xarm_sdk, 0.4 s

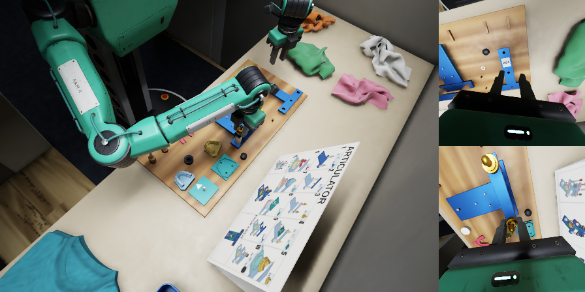R 605 -54 907, 0 0 -100, 99 -12 0, 24. L 534 254 951, 0 1 -100, 35 94 1, 33. Base. Camera 805 -487 1612, -26 42 -87, 77 63 7
right.set_servo_cartesian([605.4, -53.7, 906.9, -179.9, 0.0, 82.9])
right.set_gripper_position(183)
left.set_servo_cartesian([533.9, 253.9, 950.5, 179.5, -0.2, 159.3])
left.set_gripper_position(257)
base.move(0.0, 0.0, 0.0)

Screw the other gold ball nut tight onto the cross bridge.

right.set_servo_cartesian([605.1, -54.3, 907.5, -179.9, 0.0, 83.0])
right.set_gripper_position(299)
left.set_servo_cartesian([533.9, 253.8, 950.4, 179.5, -0.2, 159.3])
base.move(0.0, -0.1, 0.0)
